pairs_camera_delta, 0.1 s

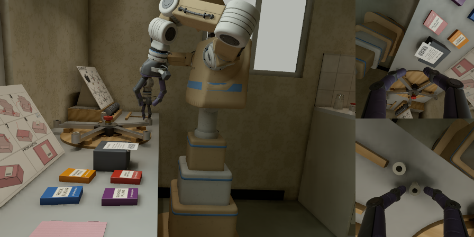R -209 1 1567, -6 98 19, 56 19 -80, 36, tips 0 -26 146, 0 26 146. L -100 -56 809, -24 87 43, -82 6 -58, 35, tips 0 26 146, 0 -25 146. Base. Camera 1125, 6 -98 -19

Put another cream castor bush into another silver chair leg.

R: position x=+0 y=-1 z=+0 rotation rx=-0.1 ry=+0.0 rz=+0.2 grip=-1 thumb thumb_x=+0 thumb_y=+2 thumb_z=+0 index index_x=+0 index_y=-1 index_z=+0 | L: position x=+0 y=+0 z=+0 grip=+1 thumb thumb_x=+0 thumb_y=+1 thumb_z=+0 index index_x=+0 index_y=+0 index_z=+0 | base forward=+0 left=+0 turn_left=+0.0
